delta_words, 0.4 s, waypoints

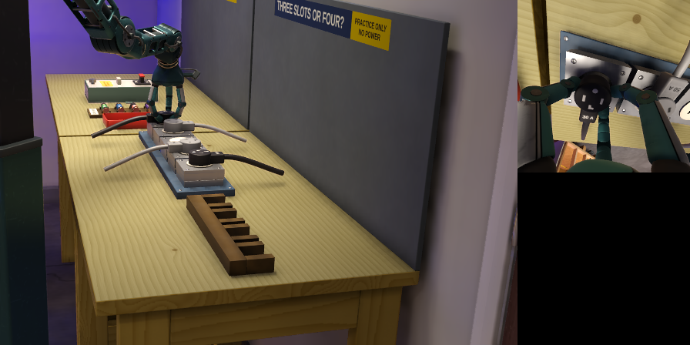R -243 485 2101, 0 100 -4, 4 -4 -100, 41, tips 0 -47 152, 15 9 151, -19 11 152. Base. Camera 568, 1 29 96, 100 -5 0

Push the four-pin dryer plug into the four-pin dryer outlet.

R up 1 away 1 tipaway 0 open 4t500498500i501500500m498500500 B500500500
